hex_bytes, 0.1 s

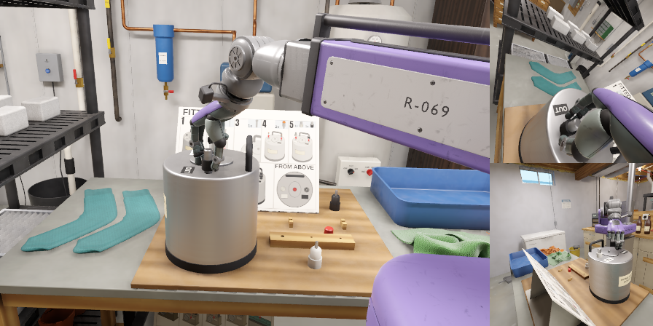R -65 238 705, 2 100 0, -66 1 75, 28, tips 15 26 122, 23 69 123, 6 69 123, -9 31 78, -18 32 69. Base. Camera 490, 1 32 95, 100 -3 0

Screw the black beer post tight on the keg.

7FE7FC8018007F656BB15800800800800800800800800800800800800800800800800800800
